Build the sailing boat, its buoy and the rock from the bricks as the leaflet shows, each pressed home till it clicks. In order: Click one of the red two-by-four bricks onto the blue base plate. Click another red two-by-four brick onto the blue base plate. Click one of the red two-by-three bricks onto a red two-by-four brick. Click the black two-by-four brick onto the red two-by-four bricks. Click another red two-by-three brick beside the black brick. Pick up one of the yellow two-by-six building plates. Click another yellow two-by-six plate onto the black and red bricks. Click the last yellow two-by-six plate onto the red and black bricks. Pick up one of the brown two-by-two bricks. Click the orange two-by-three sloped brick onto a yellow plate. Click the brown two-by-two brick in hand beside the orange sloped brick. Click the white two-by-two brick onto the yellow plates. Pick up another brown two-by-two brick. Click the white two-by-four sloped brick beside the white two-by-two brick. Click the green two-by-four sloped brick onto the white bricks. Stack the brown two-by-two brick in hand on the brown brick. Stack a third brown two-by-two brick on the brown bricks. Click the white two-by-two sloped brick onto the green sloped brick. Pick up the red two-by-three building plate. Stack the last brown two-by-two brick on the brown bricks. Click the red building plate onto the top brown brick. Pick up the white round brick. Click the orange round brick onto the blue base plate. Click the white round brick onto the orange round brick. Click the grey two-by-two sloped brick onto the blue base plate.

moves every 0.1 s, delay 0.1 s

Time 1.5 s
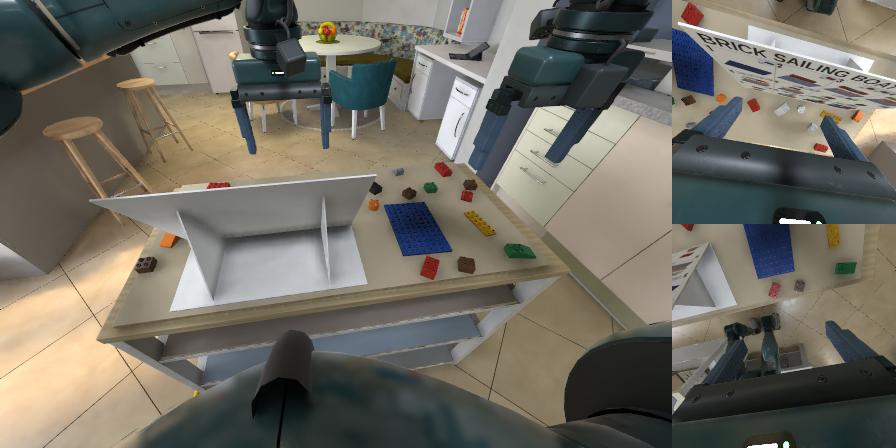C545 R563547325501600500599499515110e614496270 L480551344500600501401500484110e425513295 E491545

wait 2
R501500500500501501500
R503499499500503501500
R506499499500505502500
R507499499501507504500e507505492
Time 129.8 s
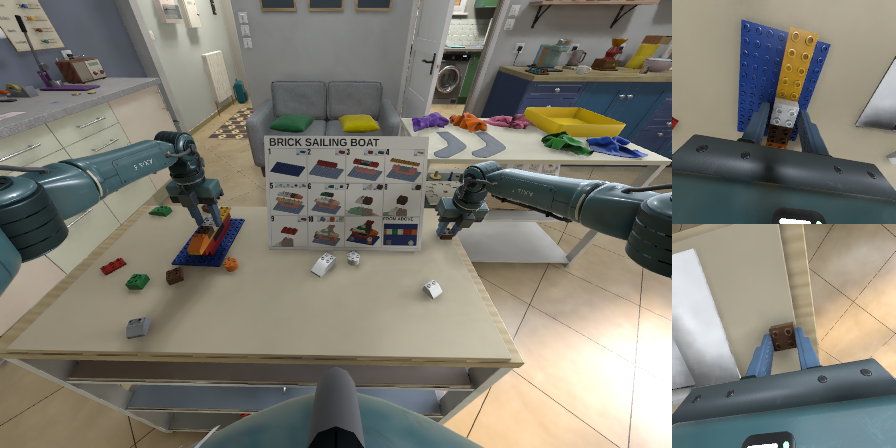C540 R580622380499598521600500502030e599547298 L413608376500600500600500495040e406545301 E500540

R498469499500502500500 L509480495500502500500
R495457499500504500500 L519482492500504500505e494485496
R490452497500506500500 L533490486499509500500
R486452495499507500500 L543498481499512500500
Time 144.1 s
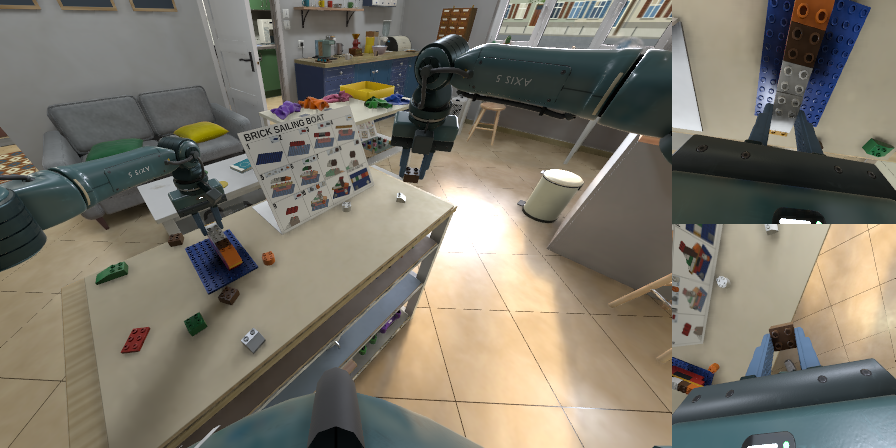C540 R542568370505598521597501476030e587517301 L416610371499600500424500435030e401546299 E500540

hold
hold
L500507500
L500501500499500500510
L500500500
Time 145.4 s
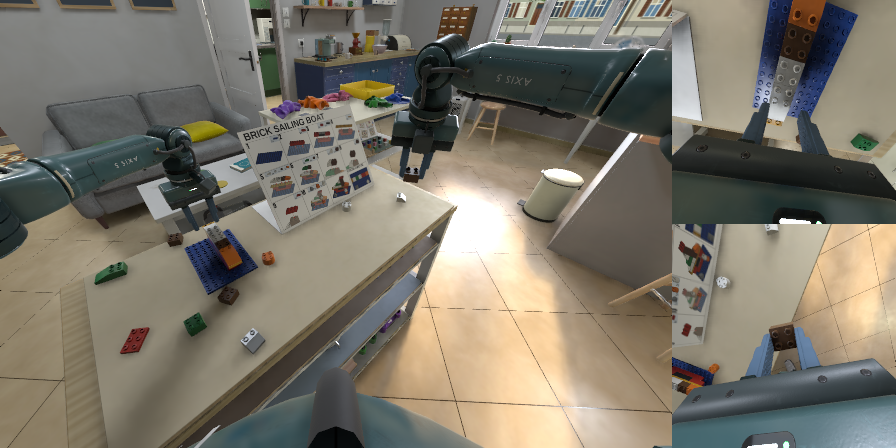C540 R542569370505598521597500476030e587517300 L413601369499600500430499429042e399543297 E500540

L461485483500472500500e476492480
L457496481500468500500
L454504480500467500500
L455510480500468500500
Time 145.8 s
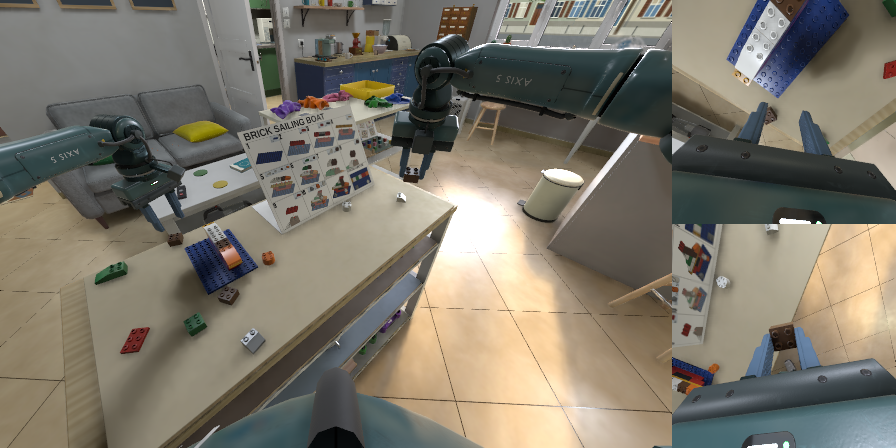C540 R542568370505598521597500476030e588517300 L393597360500600500473500404045e386539285 E500540

L455515480500468500500
L456517480500467500500
L456518481500467500500
L456519481500468500500
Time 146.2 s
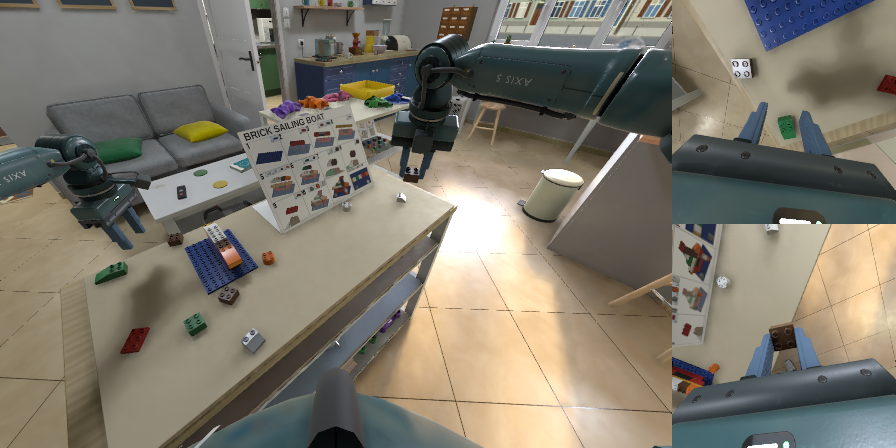C540 R542568370505598521597500476030e588517300 L376603352500600501516501401045e380541279 E500540

L459520482500470500500
L466520485500478500500
L476519490500488501500
L487514494500495501500
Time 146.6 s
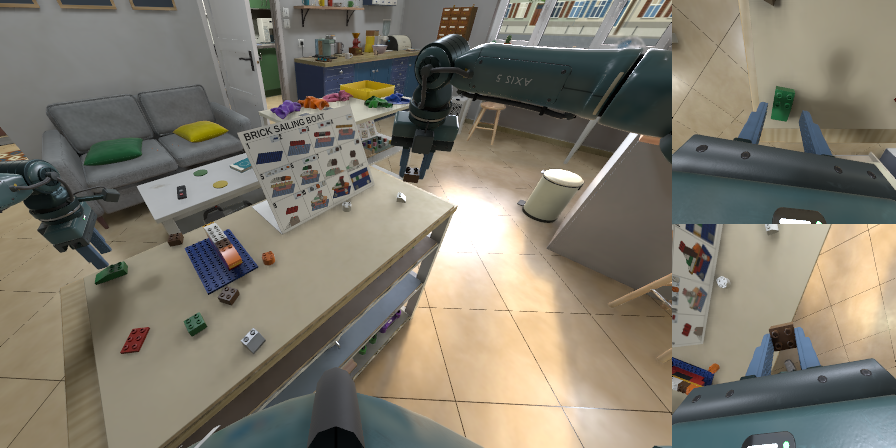C540 R542568370505598521597500476030e588517300 L360611345500600501552500415045e376544273 E500540

L496508498
hold
hold
hold
hold
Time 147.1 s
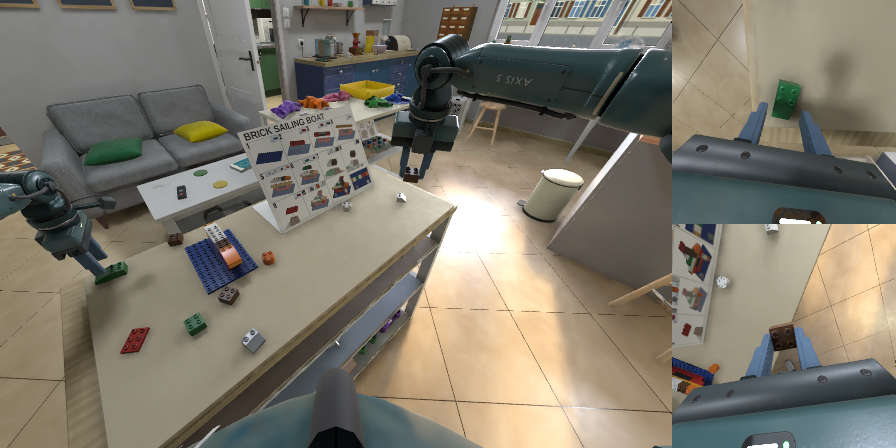C540 R542568370505598521597500476030e588517300 L357614344500600501554501416045e376546272 E500540

hold
L501510501500501500500
L502519502
L501519501499501500500
L500513501500501500460
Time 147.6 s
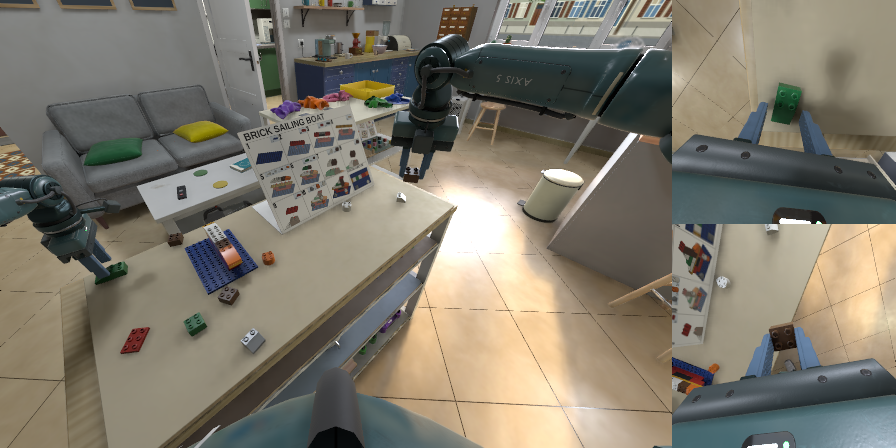C540 R542569370505598521597500476030e588517300 L358620345500600500553500415045e377548274 E500540

L500507500500500500460
L500502500500500500460
L500500500500500500467
hold
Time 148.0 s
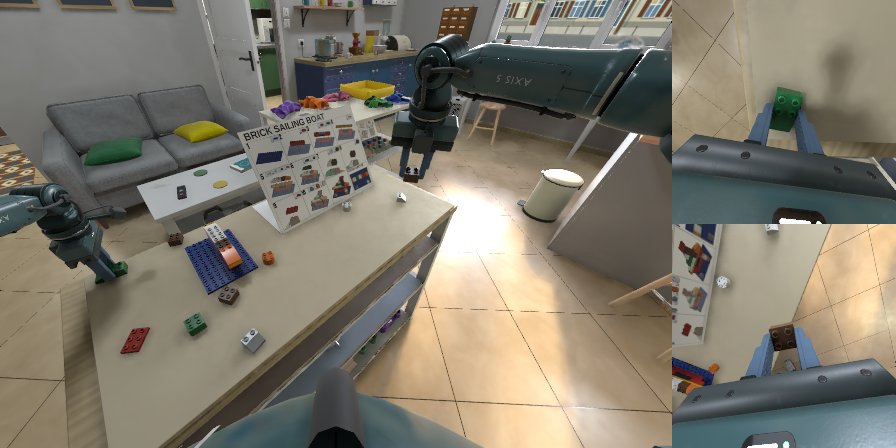C540 R542568370505598521597500476030e588517300 L358622345500600500553500415031e378549275 E500540

hold
L500499500
L500494500
L502487501500501500500
L510480503500505500500
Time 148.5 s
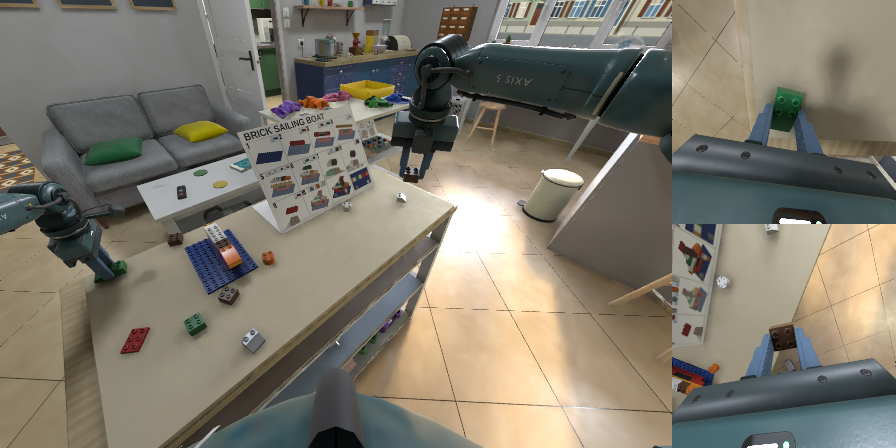C540 R542569370505598521597500476030e588517300 L358620345500600500553500415030e378549274 E500540

L519476506500511500500
L528473509500519500500
L535473511499526499500
L539474512499529499500e505488509
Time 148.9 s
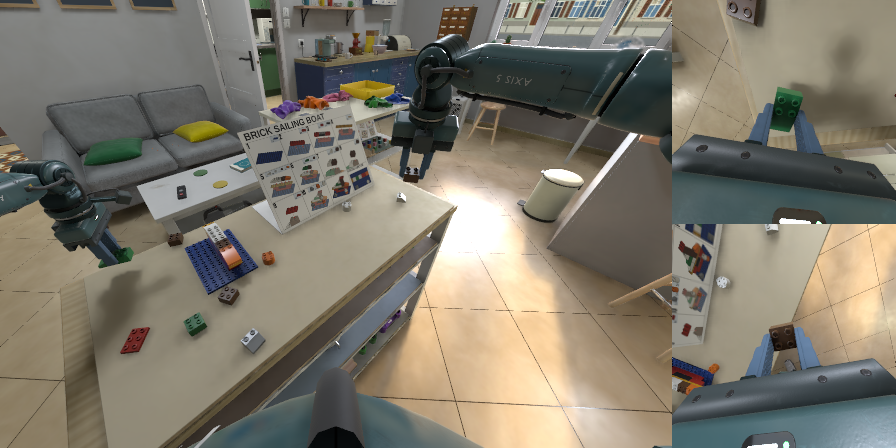C540 R542568370505598521597500476030e588517300 L367610348500600500533501406030e377545274 E500540

L540476512500530500500e507487510
L540479512500529500500
L541482513500529500500
L543485514500529499500
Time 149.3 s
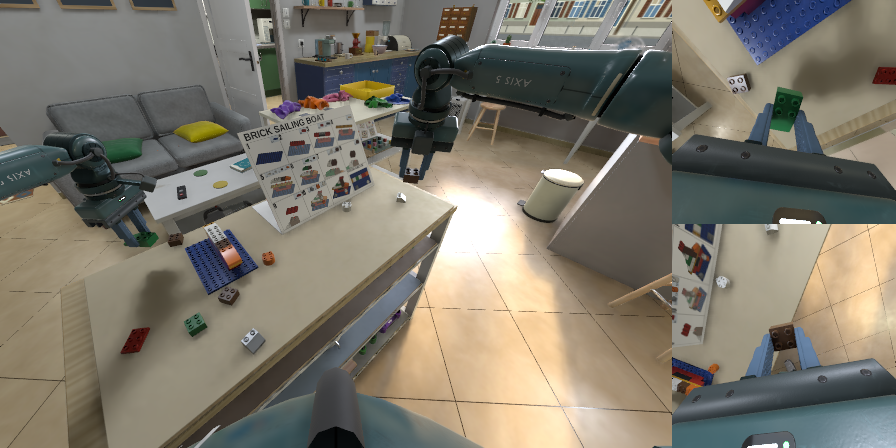C540 R542569370505598521597500476030e588517300 L385600354500600500488500401030e380540278 E500540

L544491513500529499500
L545496514500529500500
L546501514500528500500
L544505513500527500500
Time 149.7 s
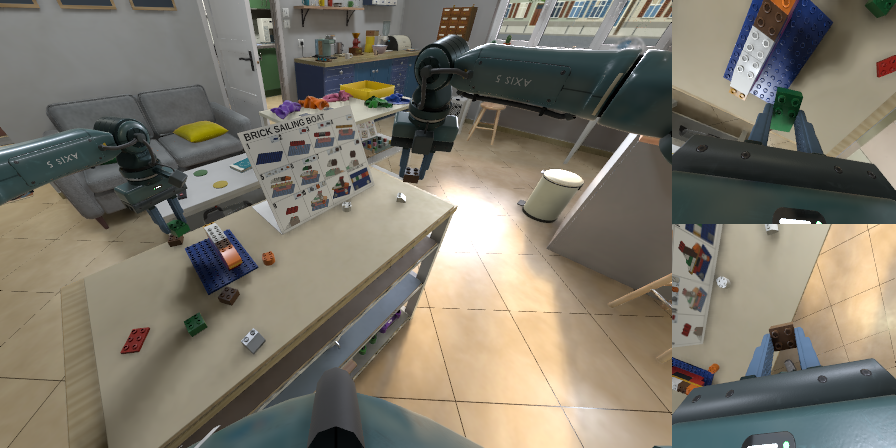C540 R542569370505598521597500476030e588517300 L405596360500600500446500416030e386539286 E500540

L541508512500524500500
L531511510500515499500
L519512506501506499500
L508510502
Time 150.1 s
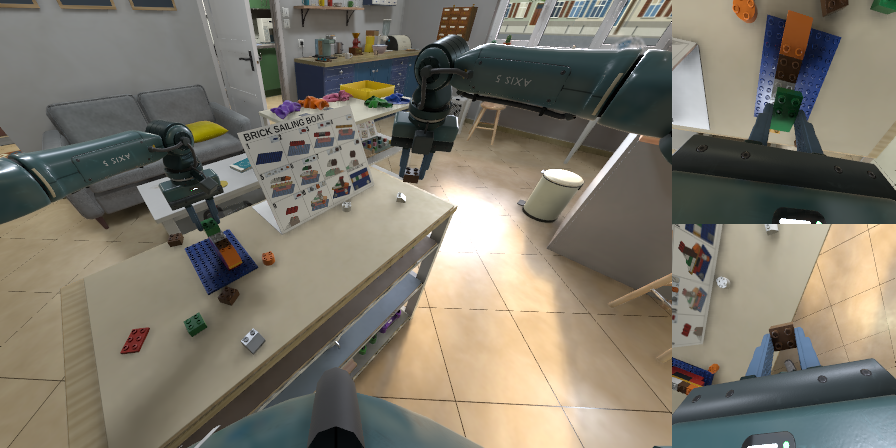C540 R542569370505598521597500476030e587517300 L420600365500600500424500435030e395540294 E500540

L502506501500500500500
L500503501
hold
hold
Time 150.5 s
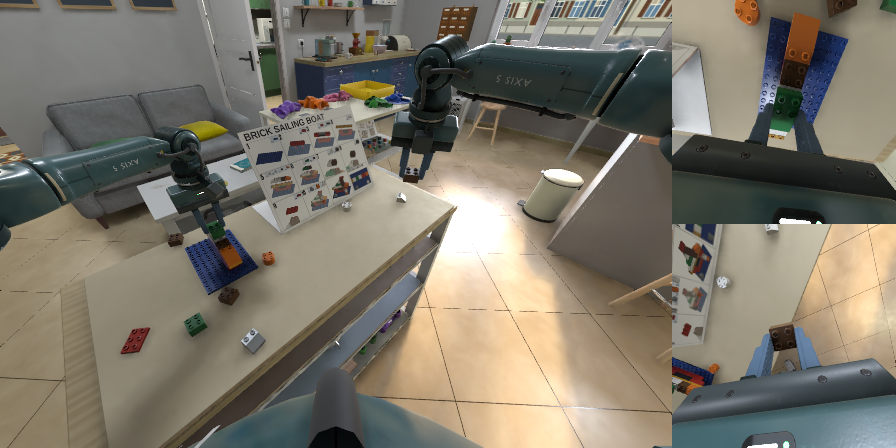C540 R542569370505598521597500476030e588517300 L422602365500600500424500435030e396542295 E500540

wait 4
L499501499
L499502498
L500504499
L500506500
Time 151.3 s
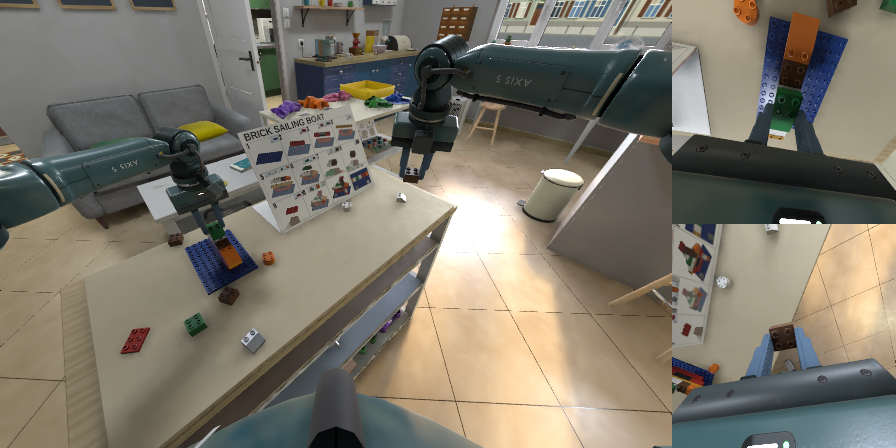C540 R542569370505598521597500476030e588517300 L421603365500600500424500435030e396542295 E500540

hold
hold
hold
L500507500
L500511500
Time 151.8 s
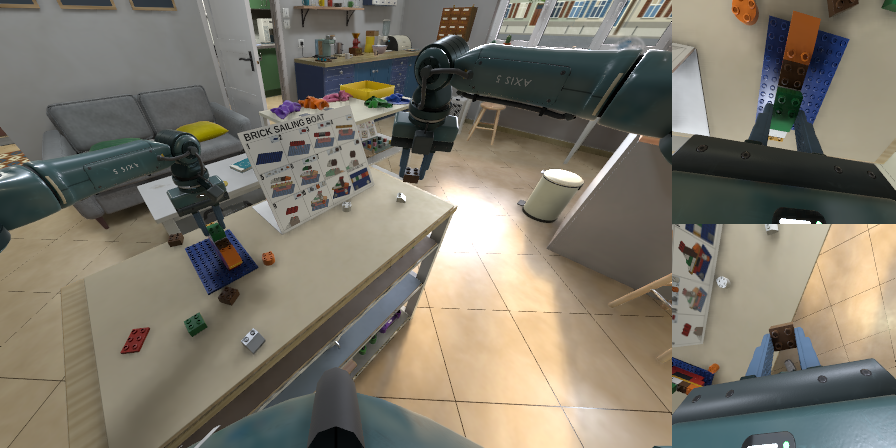C540 R542569370505598521597500476030e588517300 L421604365500600500424500435030e396542295 E500540

L500514500
L500517500
hold
hold
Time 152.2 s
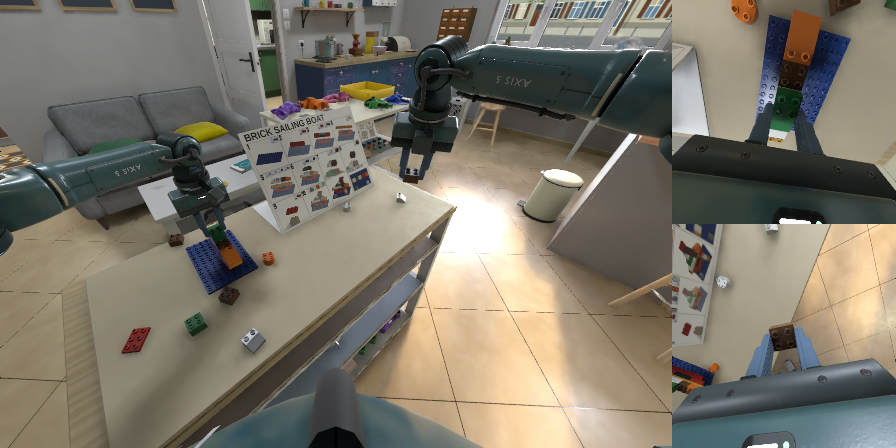C540 R542569370505598522597501476030e587518301 L421605365500600501424500435030e396543295 E500540

hold
L500507500
L500501500500500500510
L500500500
hold
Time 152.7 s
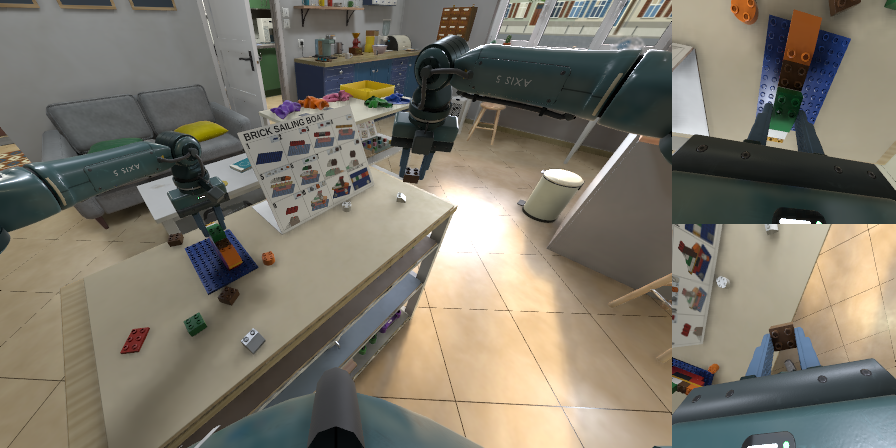C540 R542569370505598521597500476030e588517300 L421605365500600501424500435036e396543294 E500540

L500499500
hold
hold
L500491500
L498482500
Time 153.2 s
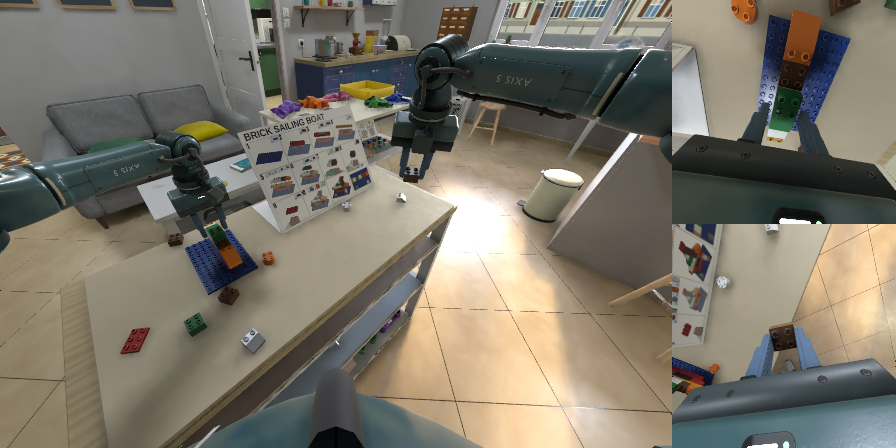C540 R542569370505598521597500476030e588517300 L421604365500600500424500435040e395542294 E500540

L490474503501503502500e498485497
L481471506503506503505
L471481507504508503500
L464495509504510503500
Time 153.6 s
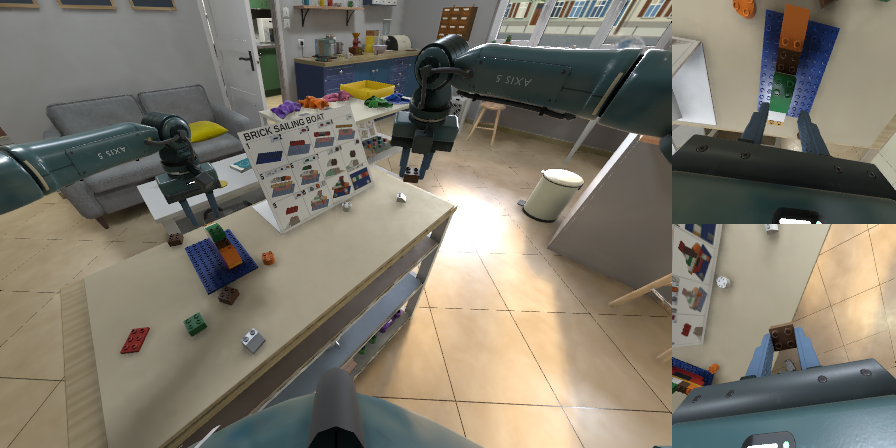C540 R542569370505598521597500476030e587517300 L417594366498600503421500438045e394537293 E500540

L458512511505511503500
L456524512506512504500
L455531512507513504500
L459533512507513503500
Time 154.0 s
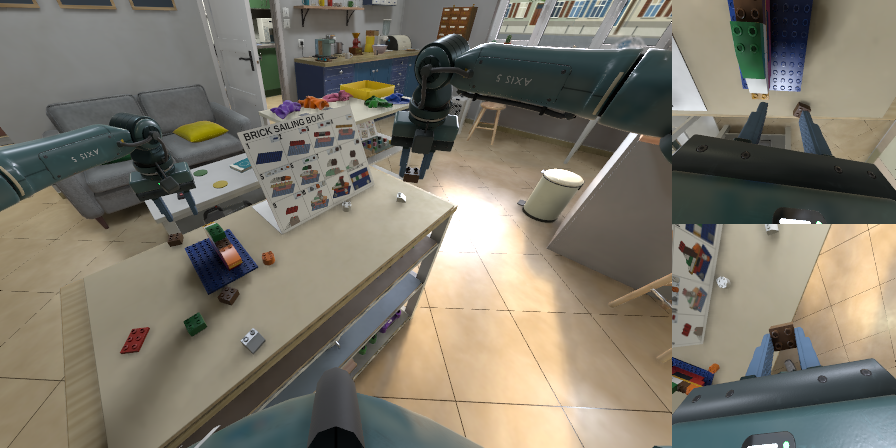C540 R542568370505598521597500476030e588517300 L400598370494599511412500452045e391539290 E500540

L466531509506510502500
L476528506504506502500
L487519504
L497510502501501500500
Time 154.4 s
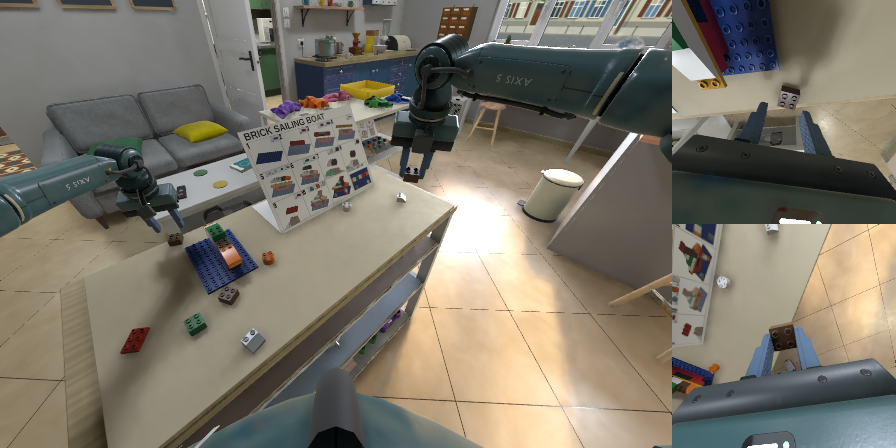C540 R542568370505598521597500476030e588517300 L384611374493598520406500466045e389546289 E500540

hold
hold
hold
hold
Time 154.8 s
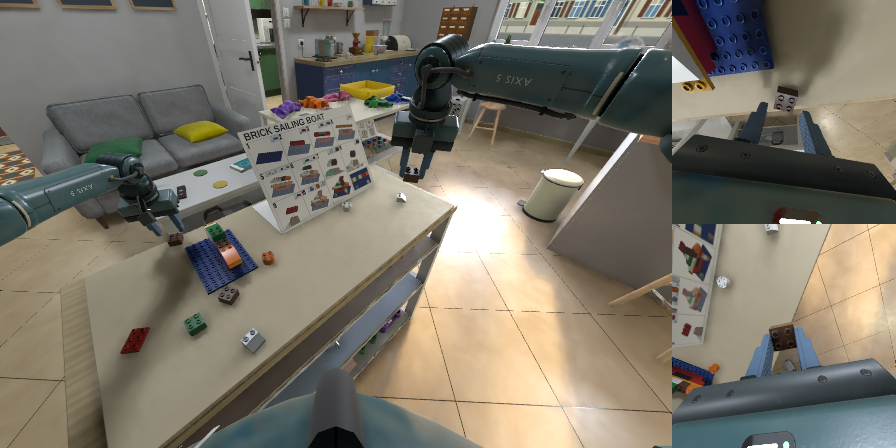C540 R542568370505598521597500476030e588517300 L384614375493598521406500467045e390548289 E500540

hold
L500510500
L500519501500501500500
L500520501
L500513501
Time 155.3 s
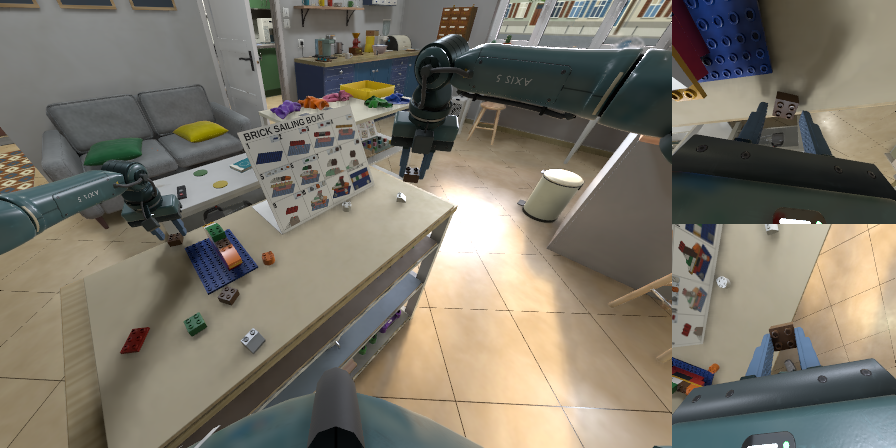C540 R542569370505598521597500476030e588517300 L384620375493598520406500467045e391551290 E500540

L500506500
L500502500
hold
L500500500500500500460
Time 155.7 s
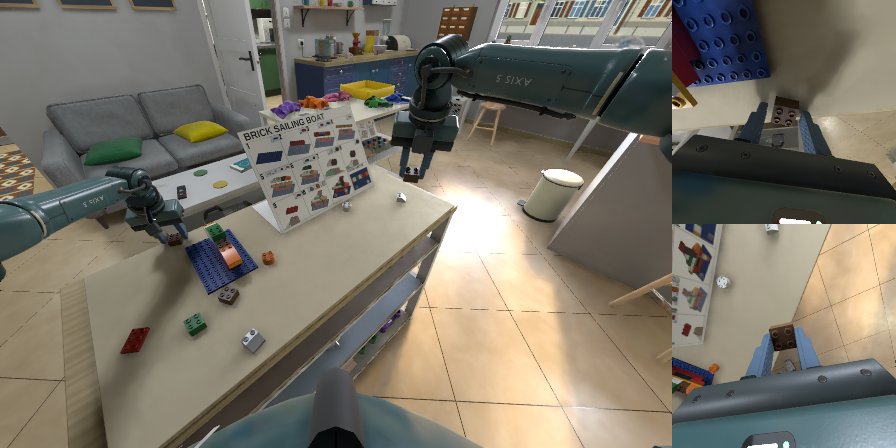C540 R542568370505598521597500476030e588517300 L384621375493598521405500467045e392551290 E500540

L500500500500500500460
L500500500500500500460
hold
L500499500
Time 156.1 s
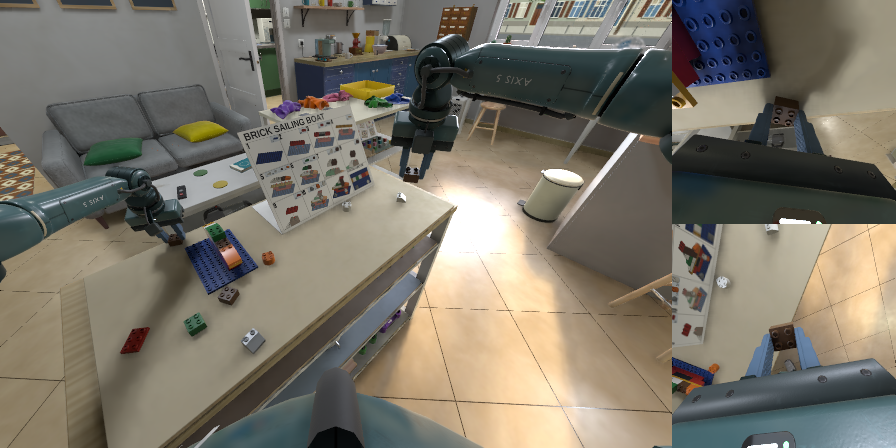C540 R542568370505598521597500476030e588517300 L383621375493598521405500467030e392551290 E500540

L500493500
L502485500
L510478498500501500500
L519473496500503500500
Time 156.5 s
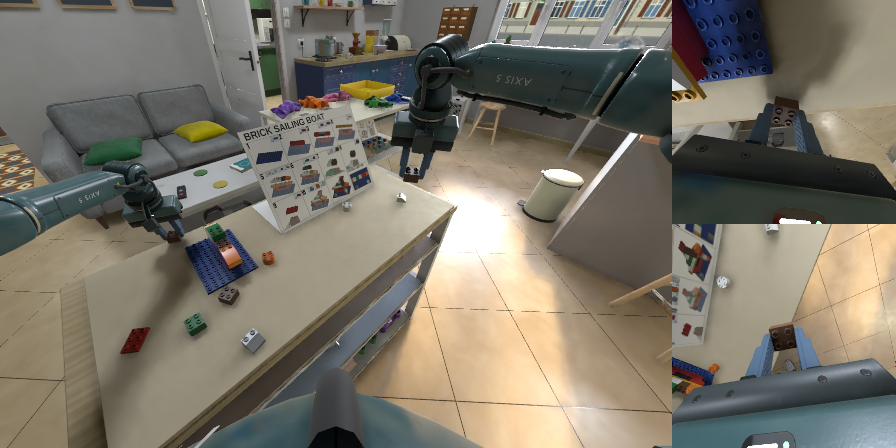C540 R542568370505598521597500476030e588517300 L385617375493598521405500468030e391550290 E500540

L529470494500506500500
L538468492499509500500
Re500500500 L541468491499511500500e497482497
L542469491500511500500
